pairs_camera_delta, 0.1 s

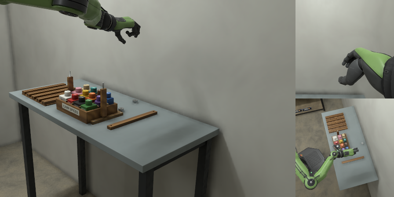R -80 -260 1346, 22 55 81, 80 -57 17, 40, tips 15 20 124, 24 74 125, 7 75 125, -10 41 66. Base. Camera 557, 4 -95 -32

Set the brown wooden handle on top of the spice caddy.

position x=-1 y=-1 z=-3 rotation rx=+0.2 ry=+0.0 rz=+0.0 grip=-1 thumb thumb_x=+0 thumb_y=+0 thumb_z=+0 index index_x=+0 index_y=+0 index_z=+0 middle middle_x=+0 middle_y=+0 middle_z=+0 ring ring_x=+0 ring_y=+0 ring_z=+0 | base forward=+12 left=+0 turn_left=+3.5
